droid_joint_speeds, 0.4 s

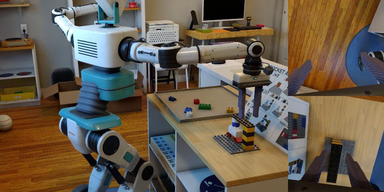R joints 76 113 -74 72 -86 95 -103, 168 -740 146, 0 0 -100, -89 45 0, 50. L joints -9 110 17 93 110 -96 9, 383 503 239, 0 0 -100, 0 -100 0, 128. Torso joints 244. Base. Camera -940 -1389 640, 63 71 -32, 74 -67 -3

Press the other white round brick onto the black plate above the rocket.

[0.07, 0.06, 0.18, 0.75, 0.06, 0.19, 0.64, 0.61, 0.00, 0.00, 0.00, 0.00, 0.00, 0.00, 0.00, 0.00, -0.001, 0.000, 0.000, 0.000]
